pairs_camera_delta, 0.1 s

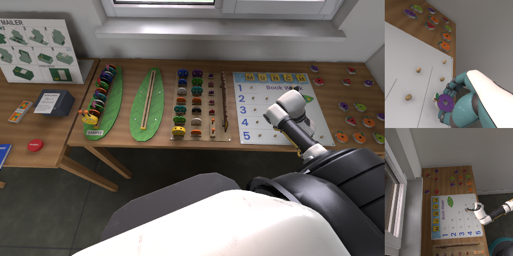R 447 24 780, 0 49 87, 95 27 -16, 32, tips 15 22 125, 24 68 125, 7 70 125, -10 43 56, -22 42 51. Base. Camera 1497, 0 -49 -87

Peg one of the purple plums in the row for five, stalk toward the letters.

position x=+1 y=+3 z=+7 rotation rx=+0.2 ry=-0.2 rz=-0.3 grip=-15 thumb thumb_x=+0 thumb_y=+15 thumb_z=-4 index index_x=-1 index_y=-8 index_z=-2 middle middle_x=+0 middle_y=-8 middle_z=-3 ring ring_x=+0 ring_y=-1 ring_z=+0 little little_x=+1 little_y=+0 little_z=+0 | base forward=+0 left=+0 turn_left=+0.0
